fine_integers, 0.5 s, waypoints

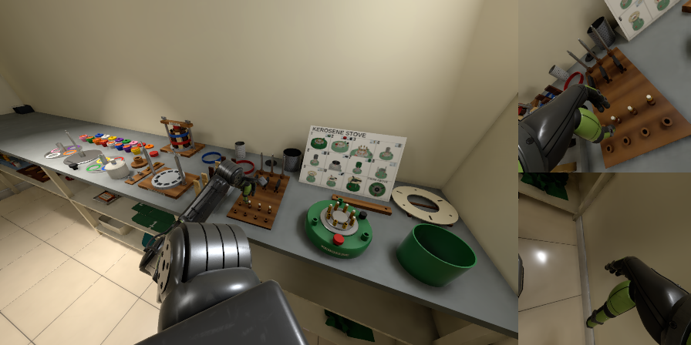R 223 -325 511, -10 -20 -97, 99 7 -12, 96, tips 15 -12 123, 21 106 124, 4 106 125, -13 107 122, -28 104 102. L 231 594 933, 0 1 -100, -68 -74 -1, 34, tips 15 -23 125, 24 -71 125, 6 -71 125, -10 -40 66, -22 -39 60. Base. Head 66 35. Camera 54 82 1437, 33 75 -57, 92 -40 0
22328,-32453,51131,20707,22543,-3337,9600,1497,-1207,12305,2111,10568,12423,396,10635,12531,-1254,10673,12161,-2816,10439,10221,23139,59368,93318,-29226,11356,-10,3365,1486,-2264,12458,2402,-7125,12535,608,-7135,12539,-978,-4027,6618,-2160,-3875,5975,0,0,0,11575,6096

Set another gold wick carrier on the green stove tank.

22337,-32449,51133,20713,22552,-3345,9600,1492,-1200,12307,2112,10562,12425,393,10631,12533,-1256,10666,12164,-2816,10434,10224,23292,59336,92976,-29225,11358,-12,3263,1482,-2420,12459,2404,-7119,12537,609,-7082,12541,-983,-4033,6550,-2141,-3870,5980,10,-3,1,11571,6093
